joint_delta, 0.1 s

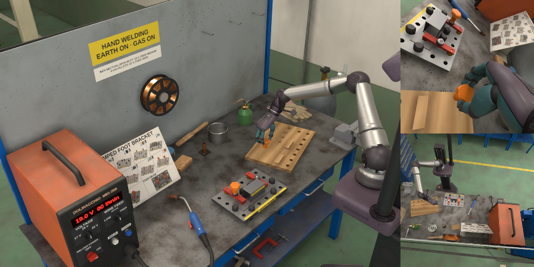R joints 40 60 53 77 -9 56 -83, 604 18 138, 0 0 -100, 16 99 0, 33, tips 15 23 124, 24 70 125, 5 71 125, -10 42 56, -22 42 51. Torso joints 745. Base. Camera -437 1335 1332, 63 -54 -57, -67 -74 -5

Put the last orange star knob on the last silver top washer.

R473506518508485542453486t503534488i498482495m500482493r500500500l500500500 B500500500
